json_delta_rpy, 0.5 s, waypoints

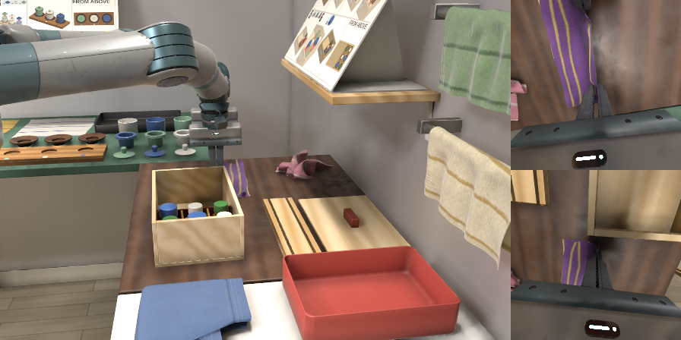R 617 119 18, 1 0 -100, -100 9 -1, 2. L 634 286 18, 1 0 -100, -100 9 -1, 8. Base. Camera 476 -1122 532, 18 92 -35, 98 -19 0

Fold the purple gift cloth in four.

{"right": {"position": {"x": -0.6, "y": -0.4, "z": 37.4}, "rotation": {"roll": 0.1, "pitch": 0.6, "yaw": 0.8}, "grip": 0.01}, "left": {"position": {"x": -3.8, "y": -0.1, "z": 39.0}, "rotation": {"roll": 0.2, "pitch": 0.4, "yaw": 0.8}, "grip": 0.05}}
